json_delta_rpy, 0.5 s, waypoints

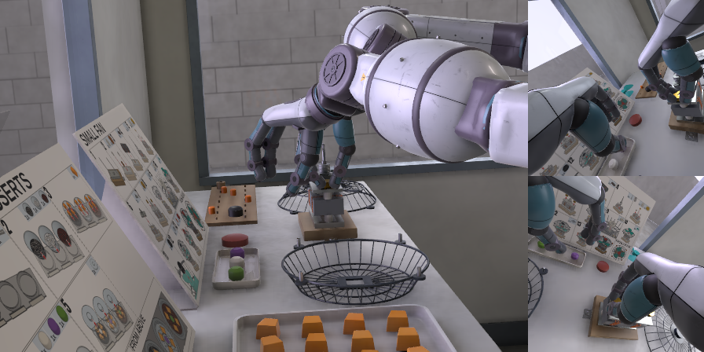R 661 -27 114, 0 1 -100, 98 -22 0, 8, tips 26 44 153, 31 69 153, 6 76 155. L 744 98 146, 25 -24 -94, -69 64 -35, 40, tips 22 -28 153, 30 -88 154, 6 -88 154. Base. Camera 708 1263 386, 5 -98 -20, -100 -4 -5

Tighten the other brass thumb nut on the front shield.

{"right": {"position": {"x": -0.5, "y": -5.6, "z": 0.5}, "rotation": {"roll": -0.3, "pitch": 0.1, "yaw": -0.3}, "grip": 0.10, "thumb": {"thumb_x": 0.0, "thumb_y": -2.4, "thumb_z": 0.4}, "index": {"index_x": -0.6, "index_y": 2.5, "index_z": 0.6}, "middle": {"middle_x": 0.3, "middle_y": 2.1, "middle_z": 0.3}}, "left": {"position": {"x": -0.2, "y": -1.1, "z": 0.8}, "rotation": {"roll": 0.1, "pitch": 0.0, "yaw": 0.0}, "grip": 0.33, "thumb": {"thumb_x": 0.2, "thumb_y": 0.0, "thumb_z": 0.1}, "index": {"index_x": 0.0, "index_y": 0.7, "index_z": -0.5}, "middle": {"middle_x": 0.0, "middle_y": 0.8, "middle_z": 0.2}}, "base": {"forward": 0.0, "left": -0.1, "turn_left": 0.0}}
